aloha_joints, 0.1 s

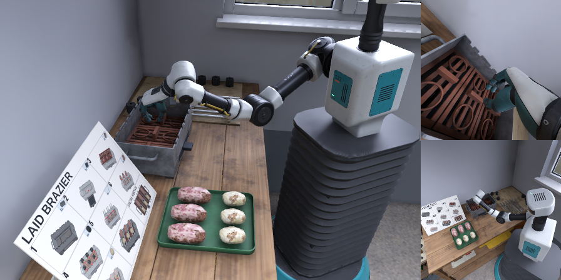R joints 62 -8 65 -36 -90 19, 676 -251 949, -8 -24 -97, 88 -47 5, 21, tips 15 29 125, 23 64 126, 6 65 126, -10 41 65, -21 40 59. Torso joints 256. Base. Camera 891 762 1561, -33 -76 -57, -93 37 3
[1.083, -0.145, 1.134, -0.634, -1.578, 0.332, 0.21, 0.015, 0.029, 0.125, 0.023, 0.064, 0.126, 0.006, 0.065, 0.126, -0.010, 0.041, 0.065, -0.021, 0.040, 0.059, 0.256, 0.000, 0.000, 0.000]

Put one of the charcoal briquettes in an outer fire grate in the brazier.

[1.091, -0.145, 1.134, -0.633, -1.586, 0.328, 0.21, 0.015, 0.029, 0.125, 0.023, 0.064, 0.126, 0.007, 0.065, 0.126, -0.010, 0.040, 0.066, -0.021, 0.039, 0.059, 0.256, 0.000, 0.000, 0.000]
